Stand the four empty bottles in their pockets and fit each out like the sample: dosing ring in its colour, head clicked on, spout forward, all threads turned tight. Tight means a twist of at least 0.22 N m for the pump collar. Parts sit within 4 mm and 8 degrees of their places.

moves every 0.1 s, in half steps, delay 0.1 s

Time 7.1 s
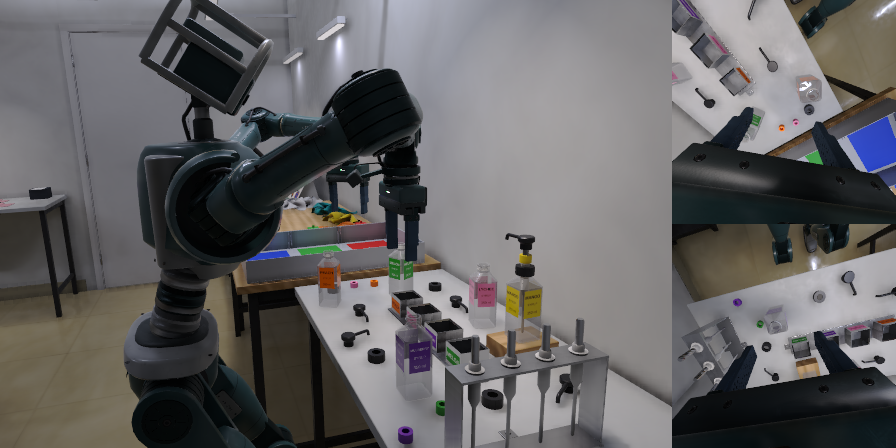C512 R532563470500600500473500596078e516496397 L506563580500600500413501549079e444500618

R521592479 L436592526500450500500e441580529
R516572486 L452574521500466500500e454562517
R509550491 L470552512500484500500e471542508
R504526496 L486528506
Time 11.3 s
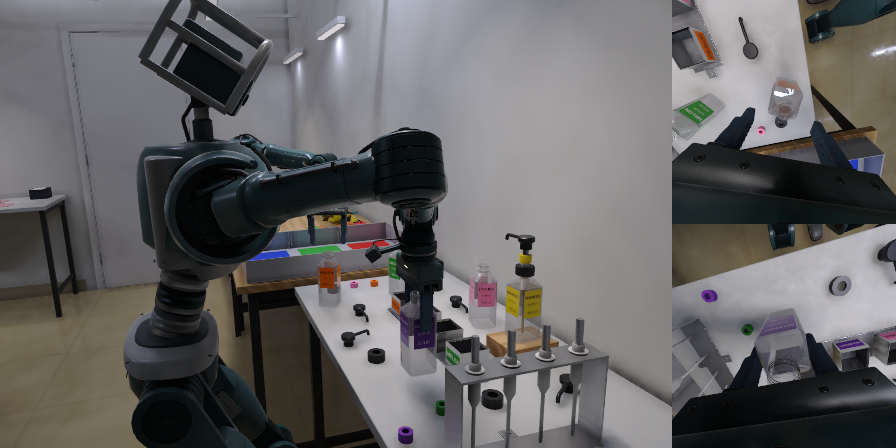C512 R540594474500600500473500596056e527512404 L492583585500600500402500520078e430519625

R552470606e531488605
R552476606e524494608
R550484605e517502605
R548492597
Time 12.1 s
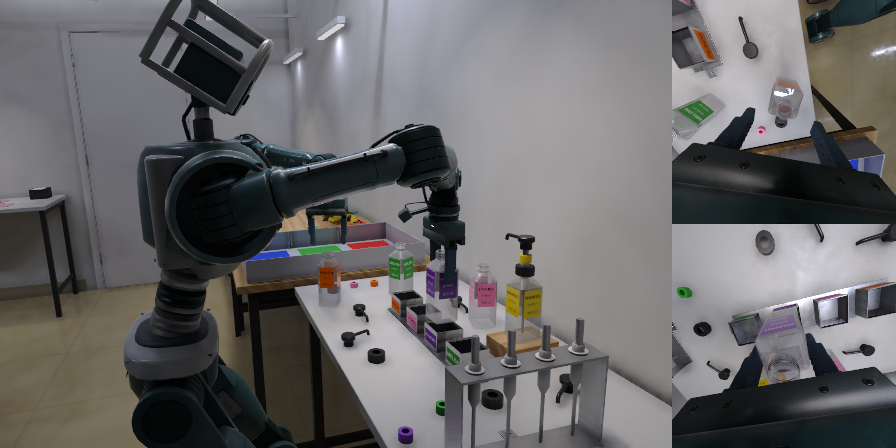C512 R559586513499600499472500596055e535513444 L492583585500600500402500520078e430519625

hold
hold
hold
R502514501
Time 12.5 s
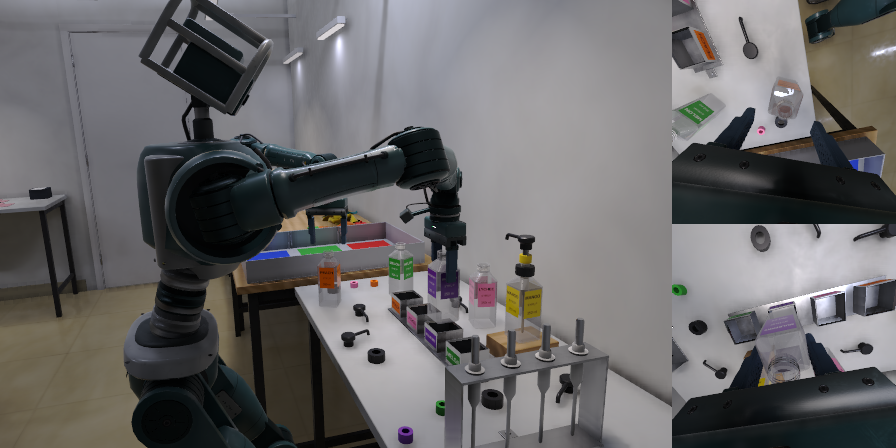C512 R559587514500600500472500596055e535514445 L492583585500600500402500520078e430519625

R504528502
R504536502
R502536501
R500544500
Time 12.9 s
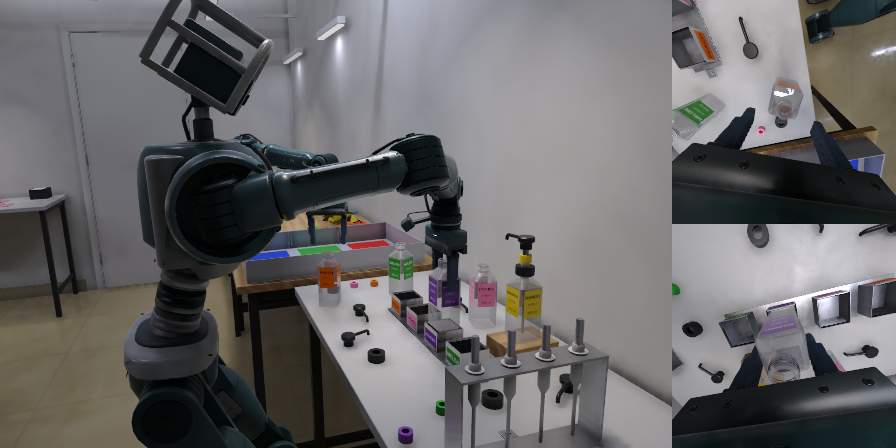C512 R560592514500600500472500596055e536516446 L492583585500600500402500520078e430519625

R500552500
R500546500
R501532498
R500516500
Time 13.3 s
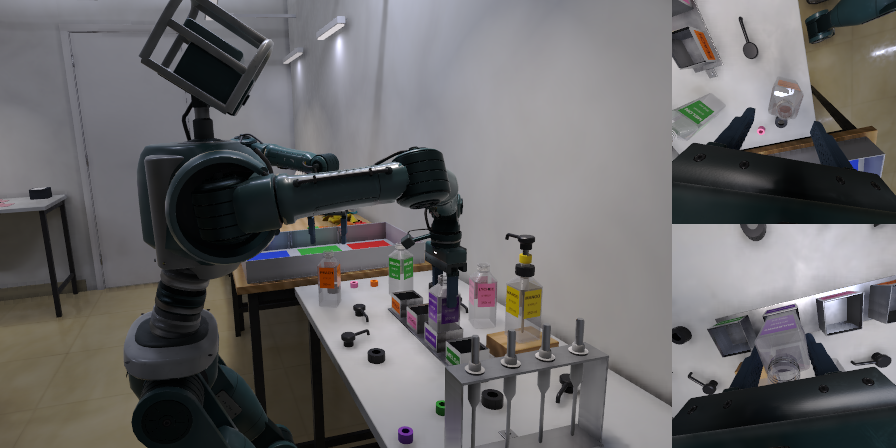C512 R560602514500600500472500596055e536522447 L492583585500600500402500520078e430519625

hold
hold
R500502500500500500515
hold
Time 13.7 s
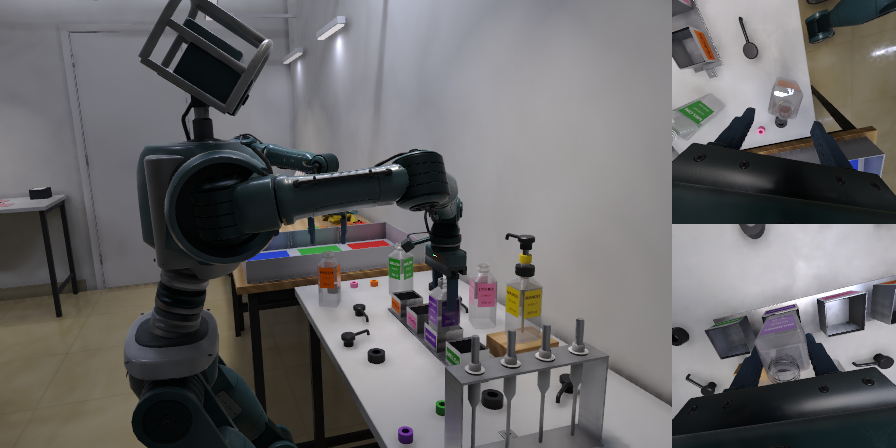C512 R560603514500600500472500596055e536523447 L492583585500600500402500520078e430519625

hold
hold
R500498500
R500480500
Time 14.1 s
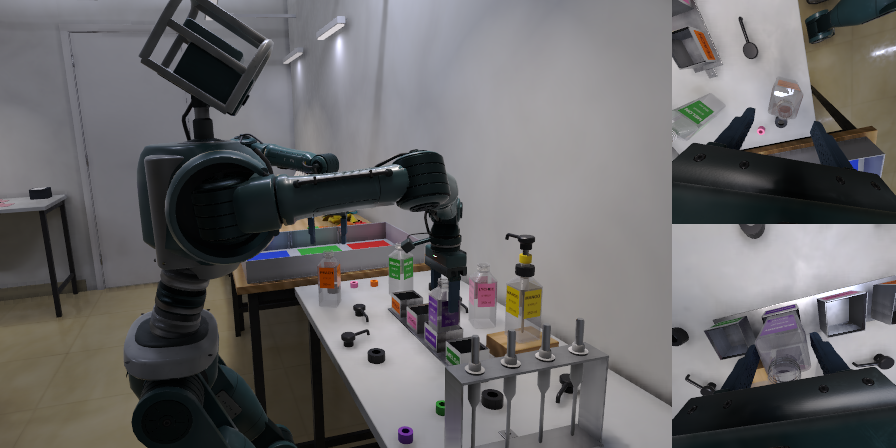C512 R560603514500600500472500596070e536523447 L492583585500600500402500520078e430519625

R500458500
R500432500
R498412499500502500500e494452490
R488398492500512500500e489438481
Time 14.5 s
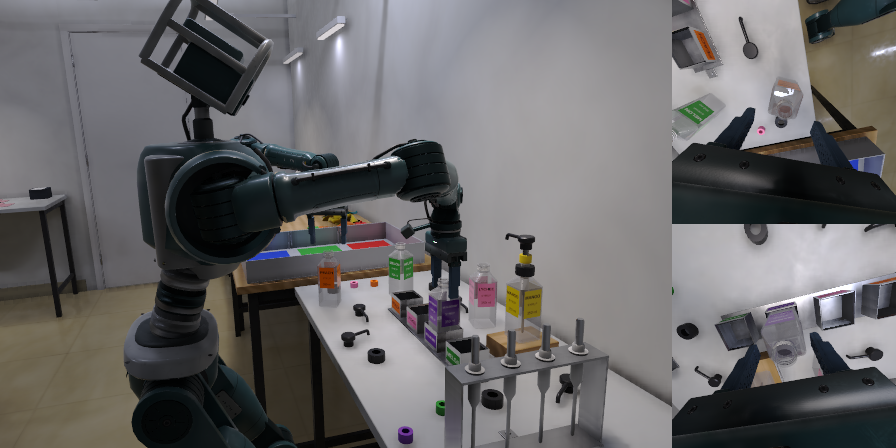C512 R560593514500600500472500596070e536519446 L492583585500600500402500520078e430519625

R475394483500522500500e485432468
R468398475499526502500
R464410473499528502500
R470432479500522500500
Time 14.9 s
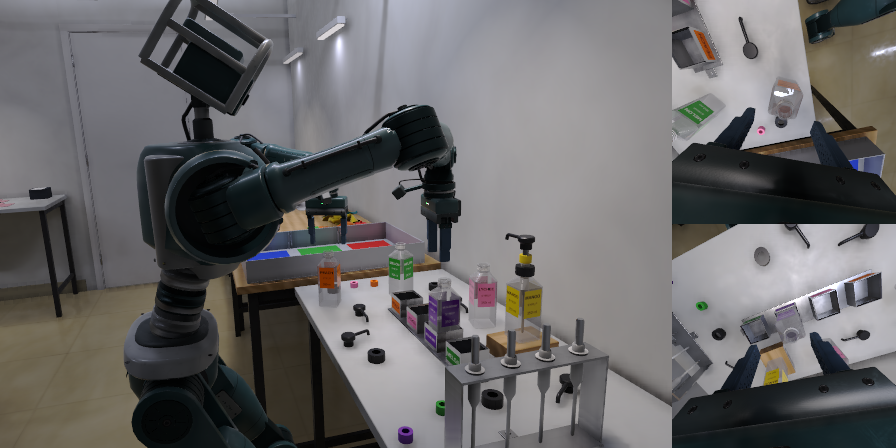C512 R555571510500600500487500599070e533505440 L492583585500600500402500520078e430519625

R477456484500514500500
R487478491
hold
hold
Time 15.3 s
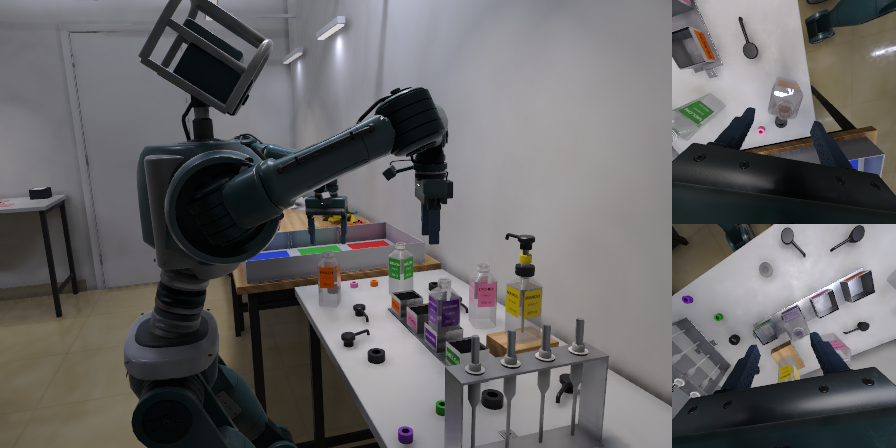C512 R551563507500600500496500600070e531499435 L492583585500600500402500520078e430519625

hold
L498518499
L497536496500502500500
L497550496
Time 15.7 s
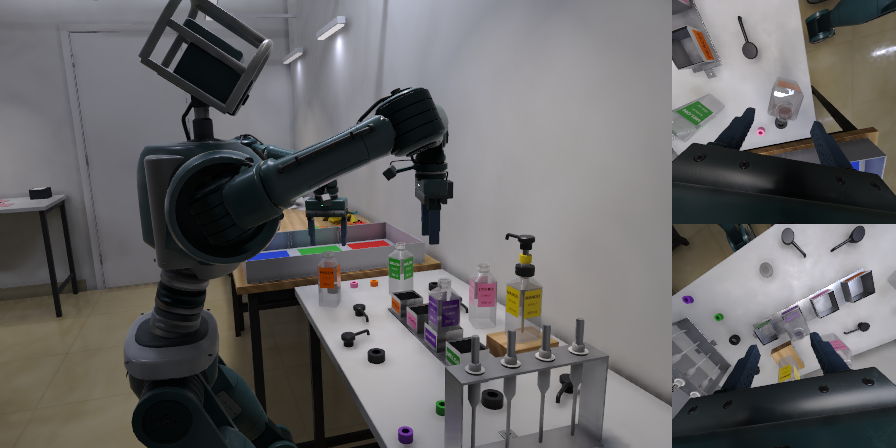C512 R551563507500600500496500600070e531499435 L492586585499600500402499520078e430519625

L499558497
L500562500e507524504
L500560500e507524504
L500550500e511514501
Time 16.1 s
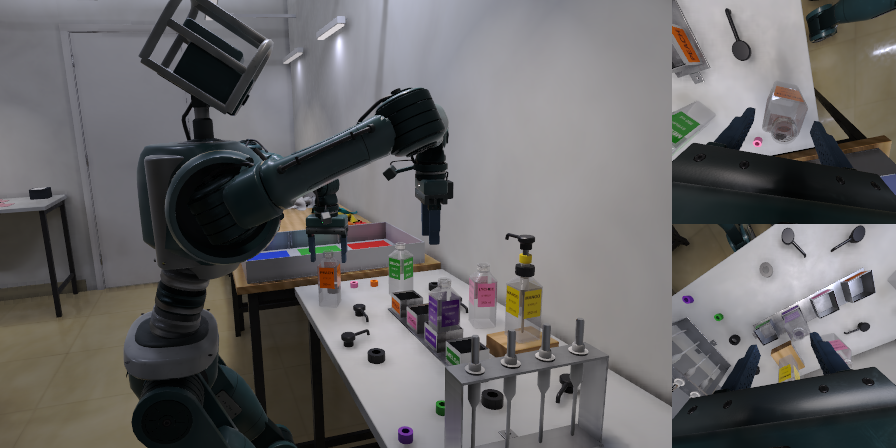C512 R551563507500600500496500600070e531500435 L492598584499600500402499520078e432523625

L500534500
L500518500
hold
hold
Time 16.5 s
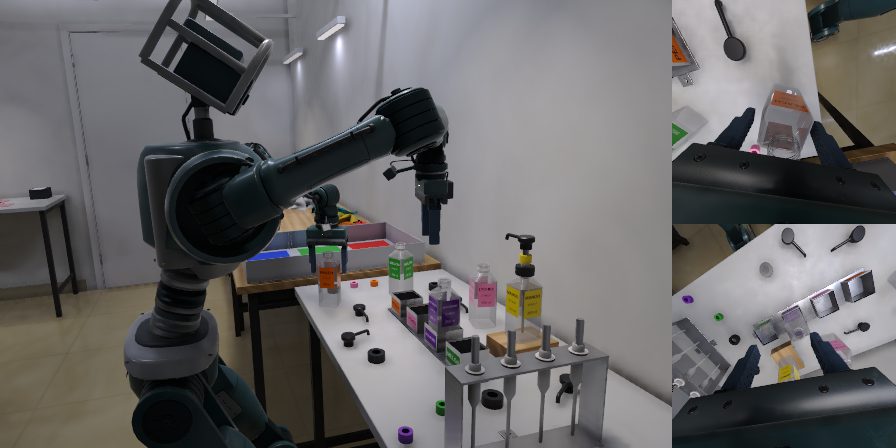C512 R551563507500600500496500600070e531499435 L492604584499600500402500520078e434525625

L500498500500500500460
L500500500500500500460
L500500500500500500460
L500500500500500500460
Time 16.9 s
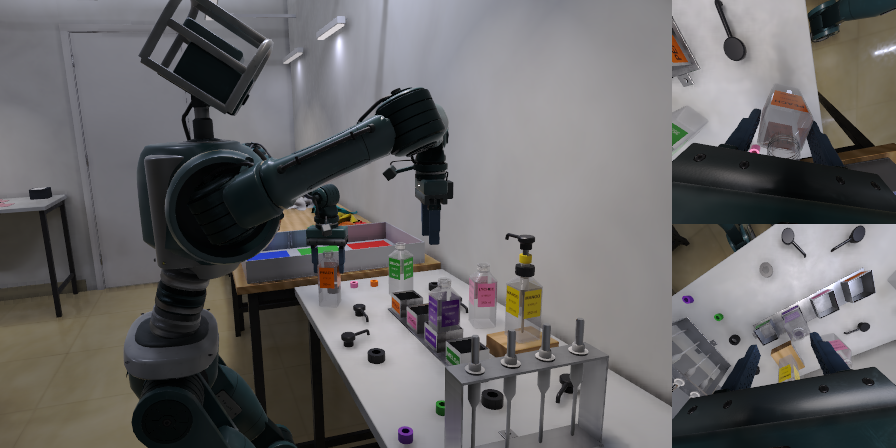C512 R551563507500600500496500600070e531499435 L492604584500600500402500520059e434525625

L500500500500500500460
L500500500500500500490
L500500500500500500490
L500500500500500500490
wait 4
L505476498500506500500
L514454494500514500500
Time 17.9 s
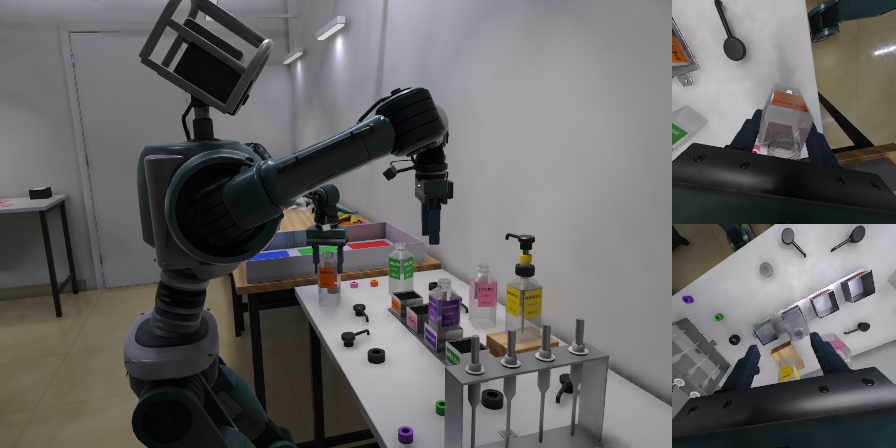C512 R551563507500600500496500600070e531499435 L492604584499600500402499521056e434525625

L546440480500532500500
L578440469500552500500
L603446459500564500500
L612456455500568500500e611464461
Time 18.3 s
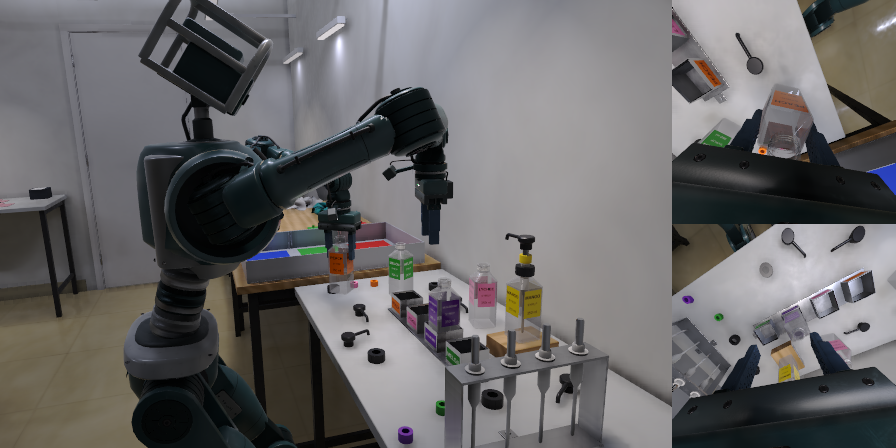C512 R551563507500600500496500600070e531499435 L504592580500600500412500548056e442520624

L614470454500570500500e609468451
L617476453501570498500
L615484452500568500500
L606492457500562500500
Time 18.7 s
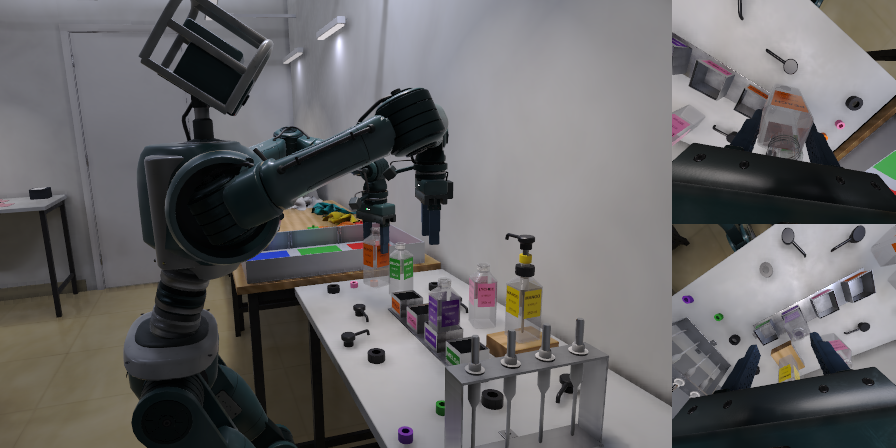C512 R551563507500600500496500600070e531500435 L528586570500600500446500584056e466514614

L583504468501544498500
L557510479499524497500
L529508492
L510504498500502500500
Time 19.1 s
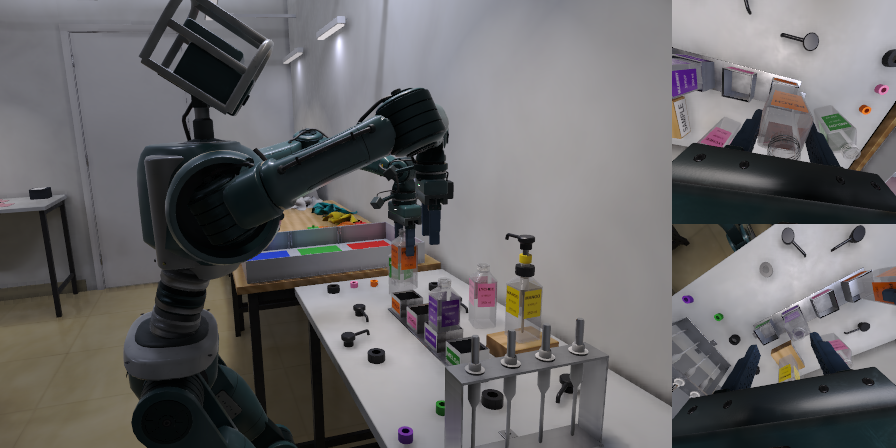C512 R551563507500600500496500600070e531500435 L544586564500600500471500596056e481516603

hold
hold
hold
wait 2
L499500502
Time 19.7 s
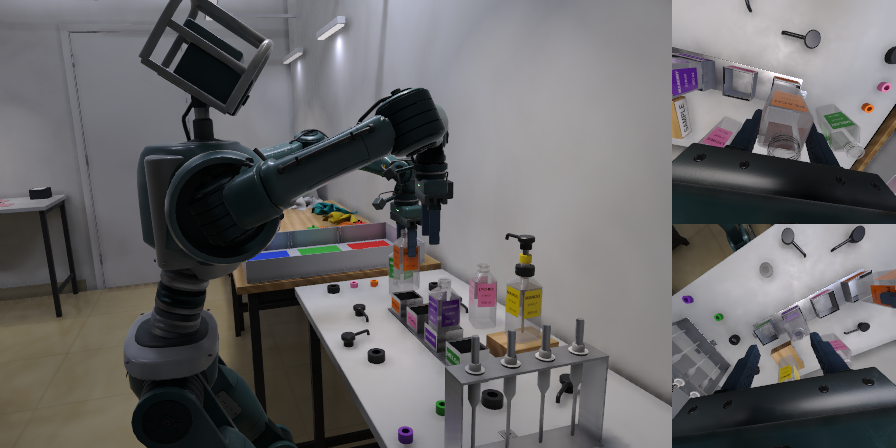C512 R551563507500600500496500600070e531500435 L545587564500600500472500596056e482516602

hold
hold
hold
L501516498
L503532499
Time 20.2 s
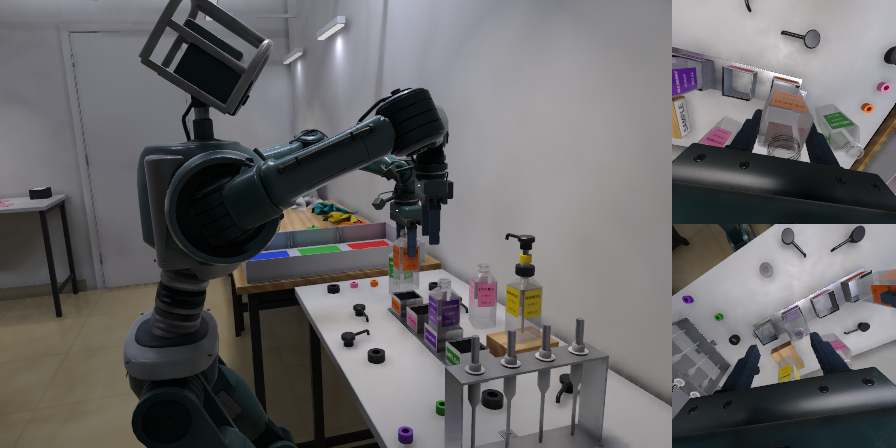C512 R551563507500600500496500600070e531500435 L544587564500600500472500596056e482517602

L503538499500502500500
L501536498
L500544500
L500550500
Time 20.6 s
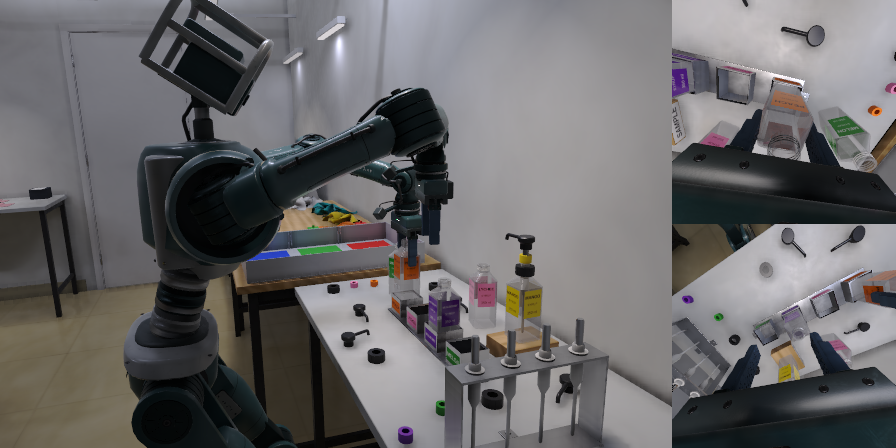C512 R551563507500600500496500600070e531500435 L545594564500600500473500596056e483520602

L500546500
L500534500e504512497
L500518500e504500496
Le501496498
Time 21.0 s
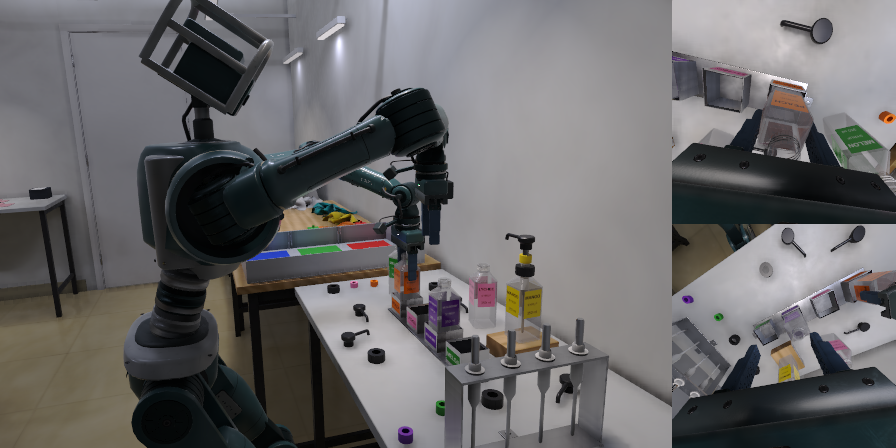C512 R551563507500600500496500600070e531500435 L545603564500600500473500596056e484524601

hold
hold
L500502500500500500515
hold
